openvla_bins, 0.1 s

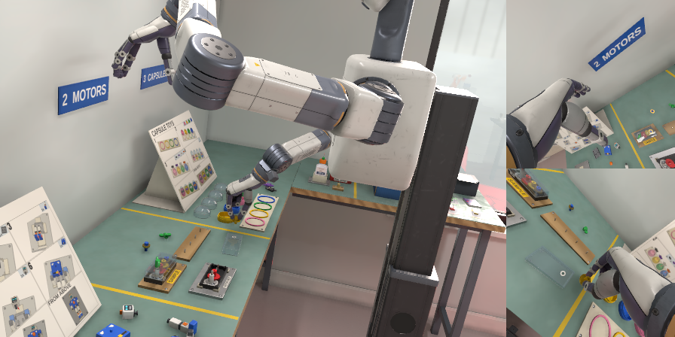R -54 146 1568, -13 94 30, -99 -11 -9, 1, tips 15 34 124, 16 57 125, 7 44 65, -10 41 58, -22 41 53. L -240 -210 1133, -13 94 30, 97 18 -14, 96, tips 15 12 123, 21 -106 124, 4 -106 125, -13 -107 122, -28 -104 102. Camera 688, 13 -94 -30

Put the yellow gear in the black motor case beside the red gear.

126 129 111 129 132 130 1 128 128 128 128 128 128 128 128 128 128 128 128 128 128 128 128 128 128 128 128 128 255 128 128 128 128 128 128 128 128 128 128 128 128 128 128 128
